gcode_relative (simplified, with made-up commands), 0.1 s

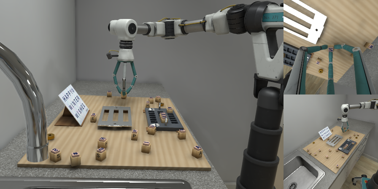R 484 -417 82, 0 -1 -100, -44 -90 1, 20, tips 0 -18 199, 16 10 199, -11 6 198. Base. Camera 935 610 360, -45 -86 -25, -89 46 5

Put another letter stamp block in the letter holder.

G91 G1 X-9.3 Y22.0 Z0.4 A-0.1 B-0.2 C6.7 S4.9
M100 (index) 0.5 -1.6 0.0
M100 (middle) 0.0 1.0 0.0
